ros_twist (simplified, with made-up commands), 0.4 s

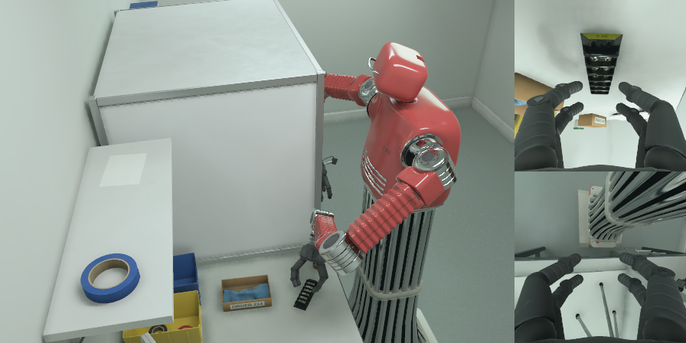R 222 -215 136, -18 23 -96, -5 97 24, 55, tips 19 -35 147, 18 36 147, -18 36 147, -18 -36 147. L 373 158 37, 35 51 -79, -82 57 0, 52, tips 19 34 147, 18 -34 146, -18 -34 147, -18 34 147. Camera 648 1299 1365, -9 -81 -58, -99 15 -5

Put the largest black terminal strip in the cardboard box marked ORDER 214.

right_twist: {linear: {x: 0.000, y: 0.000, z: 0.000}, angular: {x: 0.00, y: 0.00, z: 0.00}}
right_gripper: {position: 0.055}
right_thumb: {thumb_x: 0.000, thumb_y: 0.000, thumb_z: 0.000}
right_index: {index_x: 0.000, index_y: 0.000, index_z: 0.000}
right_middle: {middle_x: 0.000, middle_y: 0.000, middle_z: 0.000}
right_ring: {ring_x: 0.000, ring_y: 0.000, ring_z: 0.000}
left_twist: {linear: {x: 0.000, y: 0.002, z: -0.051}, angular: {x: 0.00, y: 0.00, z: 0.00}}
left_gripper: {position: 0.052}
left_thumb: {thumb_x: 0.000, thumb_y: 0.000, thumb_z: 0.000}
left_index: {index_x: 0.000, index_y: 0.000, index_z: 0.000}
left_middle: {middle_x: 0.000, middle_y: 0.000, middle_z: 0.000}
left_ring: {ring_x: 0.000, ring_y: 0.000, ring_z: 0.000}
